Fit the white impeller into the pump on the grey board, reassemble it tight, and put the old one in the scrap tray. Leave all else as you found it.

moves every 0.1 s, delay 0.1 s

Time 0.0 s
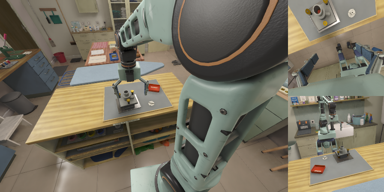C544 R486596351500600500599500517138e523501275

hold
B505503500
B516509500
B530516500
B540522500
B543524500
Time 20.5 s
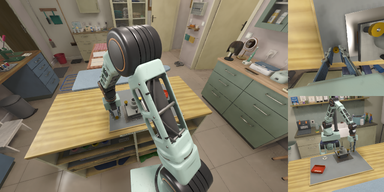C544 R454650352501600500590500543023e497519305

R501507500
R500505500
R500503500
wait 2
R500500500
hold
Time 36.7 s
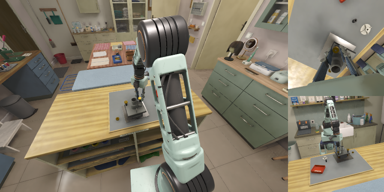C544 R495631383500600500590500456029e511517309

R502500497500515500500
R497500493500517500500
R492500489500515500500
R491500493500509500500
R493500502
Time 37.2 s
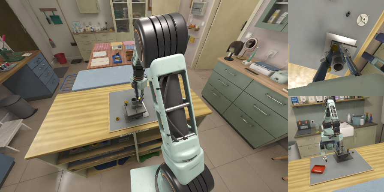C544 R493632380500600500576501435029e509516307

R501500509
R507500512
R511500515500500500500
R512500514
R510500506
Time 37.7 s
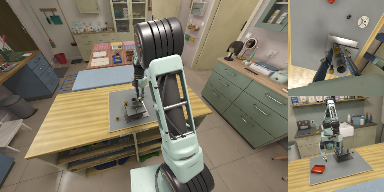C544 R495631385500600499576500434029e509518310

R507500498
R499500491
R492500488
R489500484
R489500485
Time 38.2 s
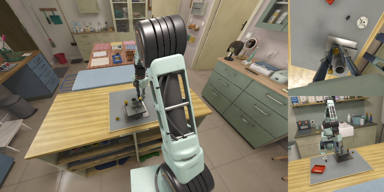C544 R495631382500600501576501434029e510516307

R491500492
R493500501
R500500509
R507500512
R512500514
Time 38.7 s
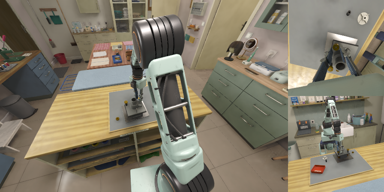C544 R493631382500600500576500435029e509516308

R511500514
R510500506
R507500498
R500499491
R492500488
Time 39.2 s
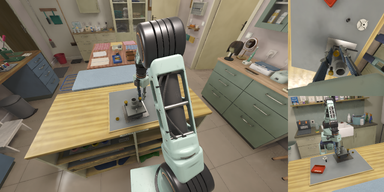C544 R497631384500600501576501434029e510517309

R489500484
R489500486
R491500492
R493500500
R500500509
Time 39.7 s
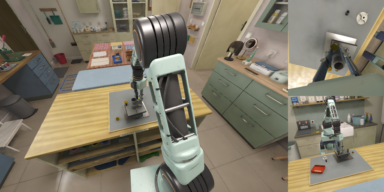C544 R492631380500600500576500435029e509516307

R507500513
R512500514
R511500514
R509500506
R507500498
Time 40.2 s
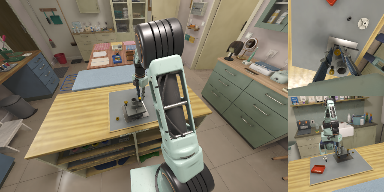C544 R496631386500600500576500435029e510518311

R500499491
R493499488
R489499484
R489500486
R490500493
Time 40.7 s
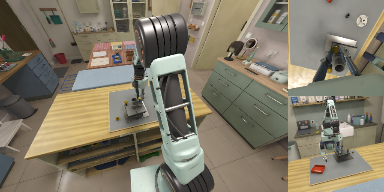C544 R494631380500600501576501434029e510515307

R493500500
R500500509
R508500512
R512500515
R511500514
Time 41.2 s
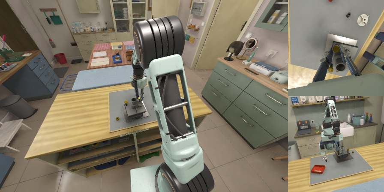C544 R495631384500600499576500435029e509517310

R509500506
R507500498
R500500491
R492499488
R488499484
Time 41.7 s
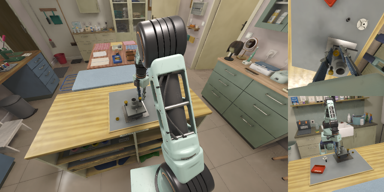C544 R497631384500600501575501434029e511517309

R489499486
R491500493
R493500501
R500500509
R508500512
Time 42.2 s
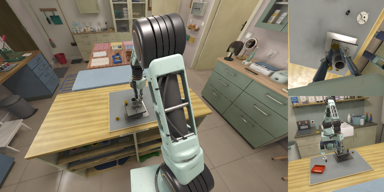C544 R492631381500600500576500435029e509516307

R512500514
R511500515
R506500509
hold
hold
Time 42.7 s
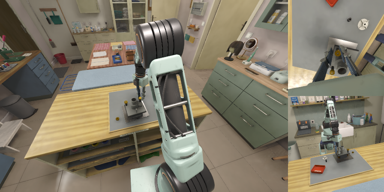C544 R496631386500600500576500435029e510518311

hold
R503500497
R505500494
R501499491
R493499488
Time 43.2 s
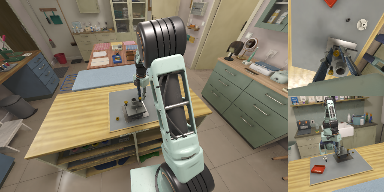C544 R497631384500600501576501434029e511517309

R489499484
R489499485
R491499493
R494500501
R500500509
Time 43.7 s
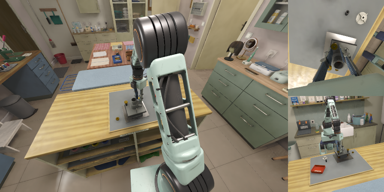C544 R492630380500600500576500435029e509515306

R507500513
R512500515
R512500514
R510500506
R507500498
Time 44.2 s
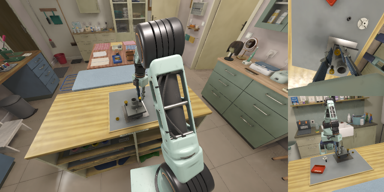C544 R497631386500600500576500435029e510518310

R499500491
R492499488
R489499484
R489499485
R491499493
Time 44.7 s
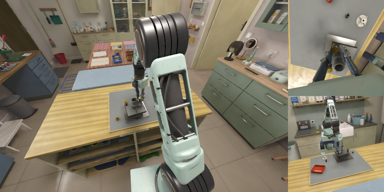C544 R494631381500600501576501434029e510516307

R494500501
R500501509
R507500512
R512499515
R512500514
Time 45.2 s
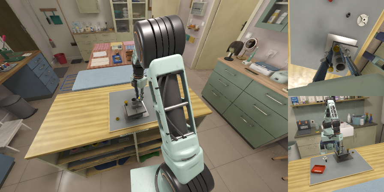C544 R494630383500600500576500434029e509517308

R510500506
R507500497
R499499491
R493500489
R492500491
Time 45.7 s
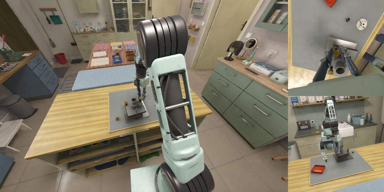C544 R497631384500600501575501434029e511517309

R495500498
R498500501
hold
hold
R500500500500500500490
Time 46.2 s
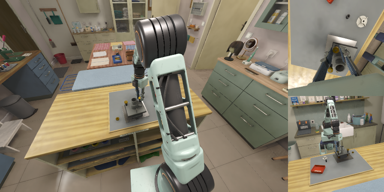C544 R495630383500600500576500435029e510516308

hold
hold
hold
hold
R500500500500500500494
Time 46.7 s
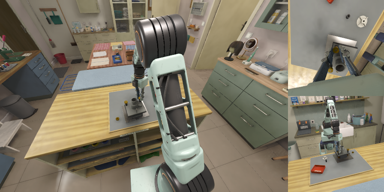C544 R495630383500600500576500435024e510516308

R500500500500499500500
R500500500500491500500
R500500500500480500500
R500499500500470500500
R500499500500464500500
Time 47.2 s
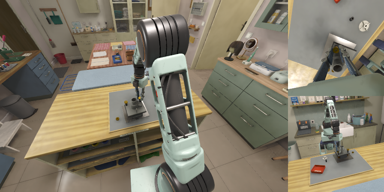C544 R495630383500600500588500452024e511516309

R500498500500465500500
R500498500500471500500
R500498500500483500500
hold
hold
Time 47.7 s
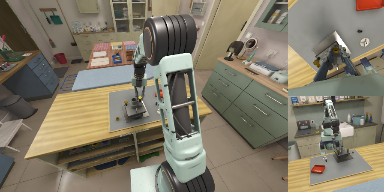C544 R495630383500600500600500498024e515516309

hold
R500496500
R501491500
R504486501
R509485503500501500500
R520490507
